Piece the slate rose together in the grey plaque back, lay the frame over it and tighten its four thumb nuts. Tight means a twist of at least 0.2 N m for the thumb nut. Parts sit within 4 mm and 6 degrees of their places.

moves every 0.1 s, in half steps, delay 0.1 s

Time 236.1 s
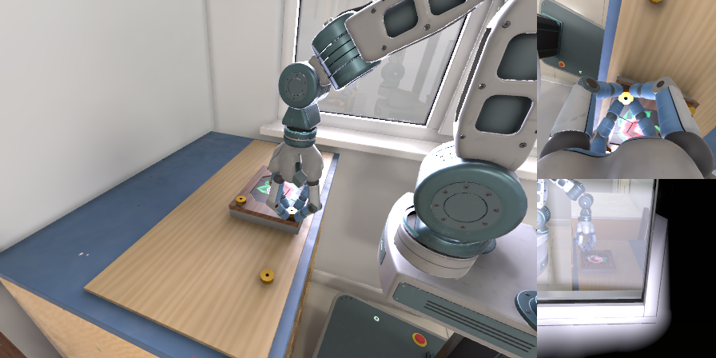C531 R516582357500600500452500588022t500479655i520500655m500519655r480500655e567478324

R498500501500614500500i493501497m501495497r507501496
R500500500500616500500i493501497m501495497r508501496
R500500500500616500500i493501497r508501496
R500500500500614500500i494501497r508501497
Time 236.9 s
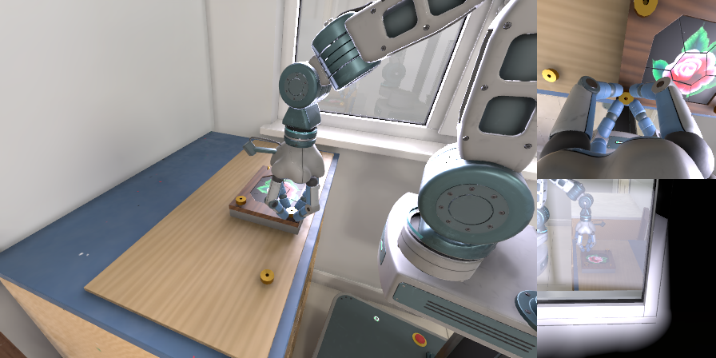C531 R517583357500600500593500537022t500479655i520500655m500520655r480500655e567478323

R497500499500600500500i493501497r508501496
R498500501500560500500i493501497r507501497
Ri493501497r507501497
Ri493501497r507501497
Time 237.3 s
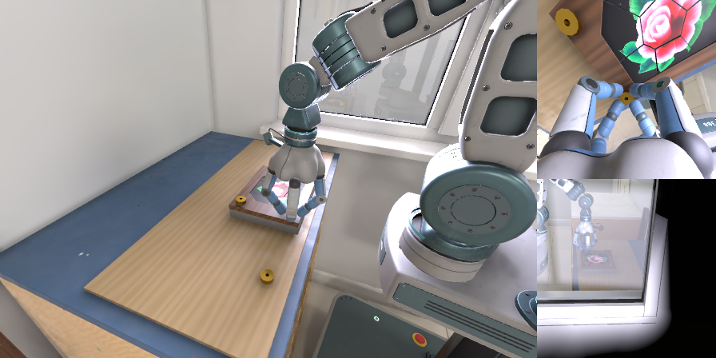C531 R517583357500600500598500480022t500479655i520500655m500520655r480500655e567478323

Ri493501497r507501497
Rt500501500i495501498m500496499r505501498
R498500501500498500500t500501500i499500500m500499500r501500500
R498498501500482500500t500498500i502500500m500502500r498500500
R498498501500440500500i502500500r498500500
R498498501500400500500t500498500
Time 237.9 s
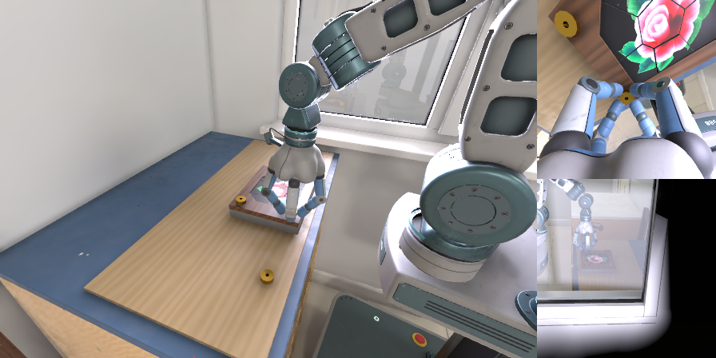C531 R516582357500600500600500490025t500478655i521500656m500522656r479500656e567478323

R500500500500384500500
R500500500500382500500e499502494
R500500500500382500500
R502500499501382502500
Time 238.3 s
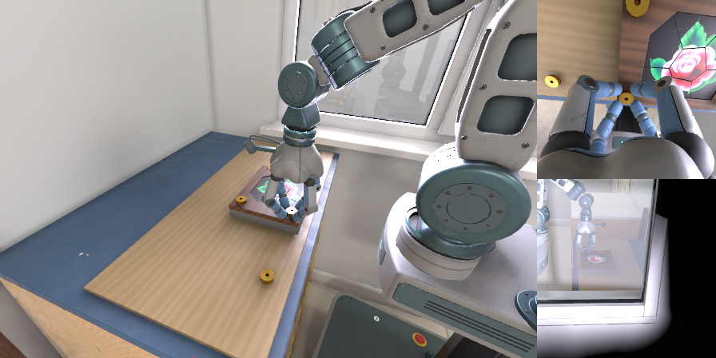C531 R516582357500600500574500567027t500477655i522500656m500523655r477500656e566478323

R499500503501382502500
R500500500500382500500
R501500497500382500500
R500500500500382500500i502500500m500501500r499500500
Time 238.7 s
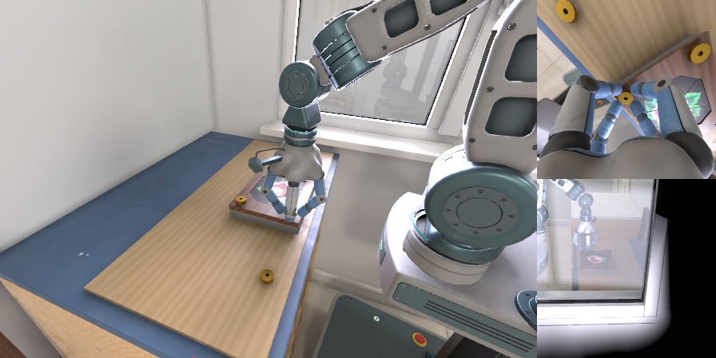C531 R516582356500600500496500600027t500477655i522500656m500522655r477500656e567478323

R499500503500382500500
R500500500500382500500t500499500
R500500500500382500500t500497501i503500501m500503501r497500501
R500500500500382500500t500497502i503500501m500504502r497500501
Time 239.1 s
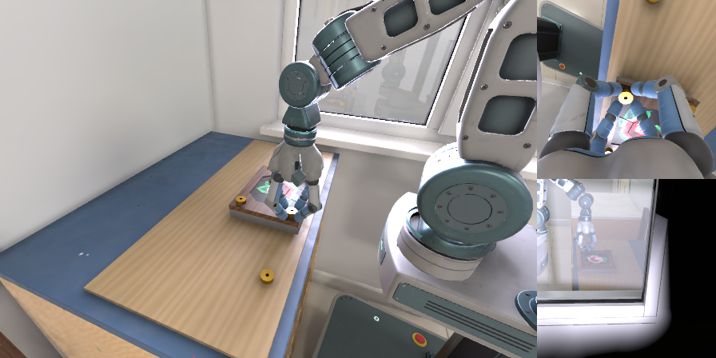C531 R516582357500600499422500562028t500476655i524500656m500523655r476500656e567478324

R500500500502382499500t500497502i503500501m500504502r497500501
R500500500502384499500t500498501r497500501
R500500500500384500500i502500501m500502501
R501500502500382500500t500499500e498502496
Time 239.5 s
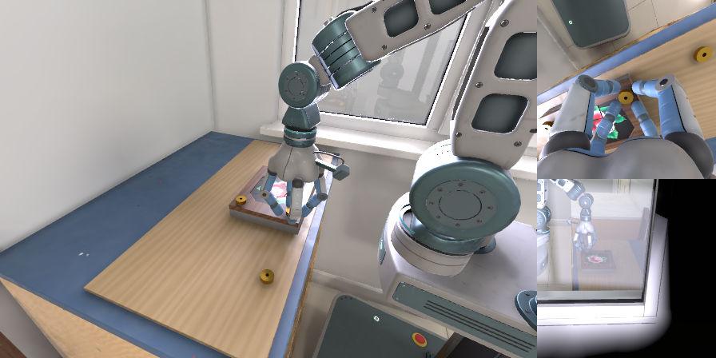C531 R516582356500600500402500481035t500473657i527500657m500527657r473500657e567477324

R500500500500382500500
R501500497500382500500
R501500502500382500500
R501500502501382502500
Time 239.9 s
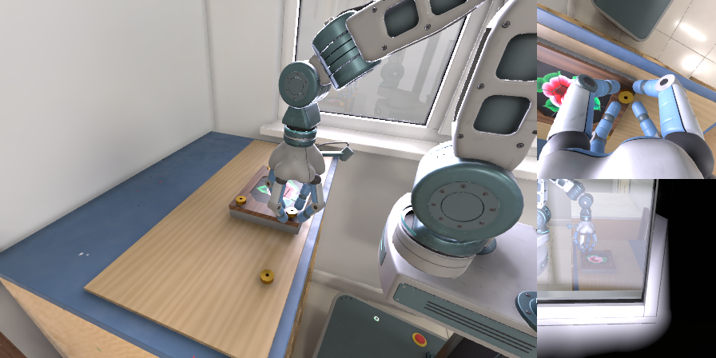C531 R516582357500600499451499413037t500472657i528500657m500528658r472500657e567478324

R500498500501382502500
R500500500500382500500
R498500501500382500500
R500500500500398500500
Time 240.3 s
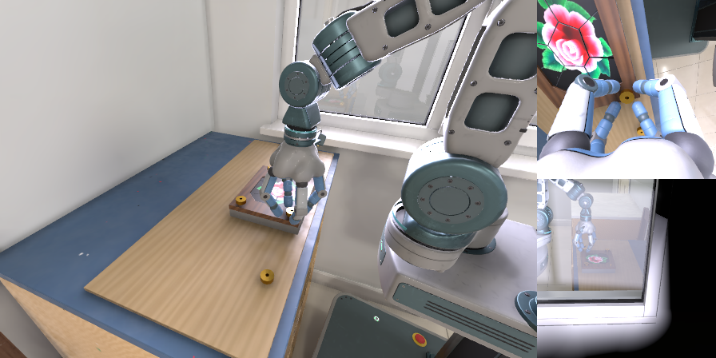C531 R516582357500600499535499406037t500472657i528500657m500528658r472500657e568478326

R502500499501440502500
hold
R500500500500498500500
hold
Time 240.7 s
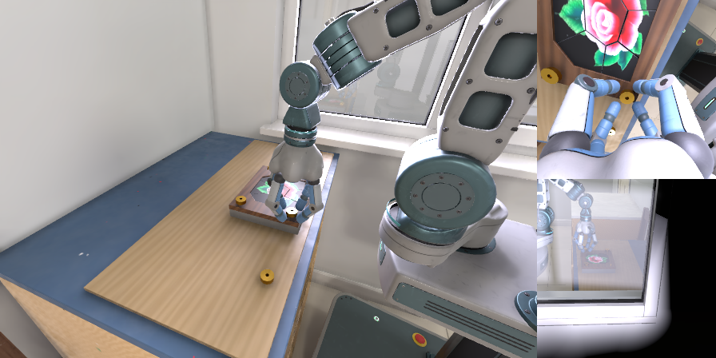C531 R516582357499600499567500426037t500472657i528500657m500528658r472500657e568478326

hold
R502500499500502500500t500505500i495500500m500495500r505500500
R502500499500504500500
R500500500500504500500t500505500i495500500m500495500r505500500
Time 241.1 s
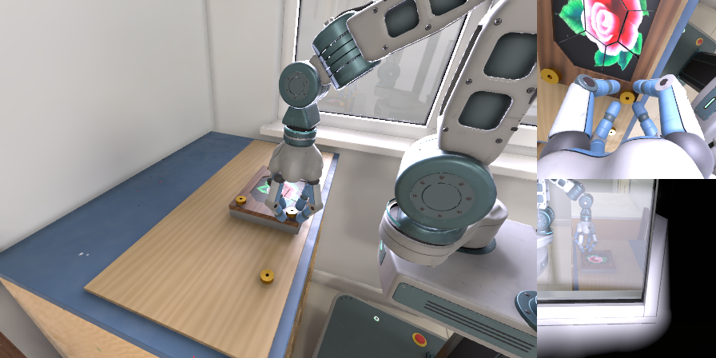C531 R516582357500600499566500425032t500475657i526500657m500526658r474500657e568478326

R500500500500512500500t500505500i495500500m500495500r505500500
R500500500500552500500t500505500i495500500m500495500r505500500e494500492
R500500500500594500500t500501499i497500499m500497499r502500499
R500500500500616500500t500503498i494500497m500493497r505500497
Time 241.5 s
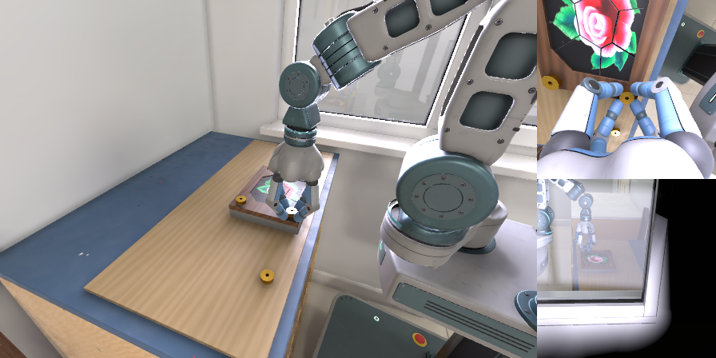C531 R516582357500600499553500415023t500480658i522500658m500521658r479500657e568478325

R501500502500620500500t500506496i489500494m500489494r509500495
R500500500500620500500r510500495
R500500500499620498500r509500496
R500498500499620498500
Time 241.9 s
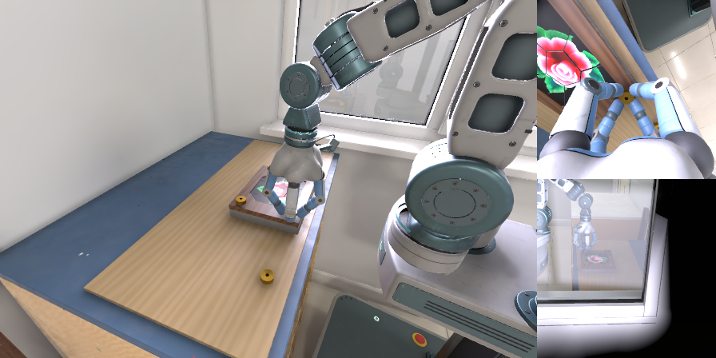C531 R516583357499600500470500405020t500480656i520500657m500519657r481500656e567478324

R500498500500622500500
R500498500500622500500
R500498500498620501500
R500498500498620501500
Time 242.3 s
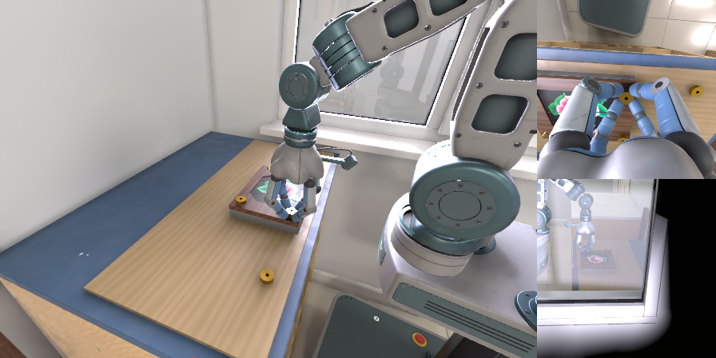C531 R516583357500600500404500474020t500480656i520500657m500519657r481500656e567478324

R500498500500620500500
R500498500499620498500
R500498500500620500500
R500498500500620500500
